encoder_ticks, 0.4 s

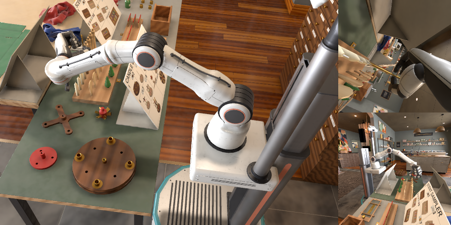R joints 8 59 64 -116 85 14, 737 -379 193, -48 -85 -19, 87 -49 0, 6, tips 25 47 155, 26 87 156, 9 62 106, -14 57 94, -31 55 85. Torso joints 522. Base. Camera 286 770 1059, 1 -68 -74, -99 -10 9
2141,2722,2776,723,3021,2211,6,25,47,155,26,87,156,9,62,106,-14,57,94,-31,55,85,522,0,0,2048

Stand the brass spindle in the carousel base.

2141,2722,2776,723,3020,2211,0,25,53,155,26,81,157,9,62,105,-15,57,93,-30,55,84,522,0,0,2048
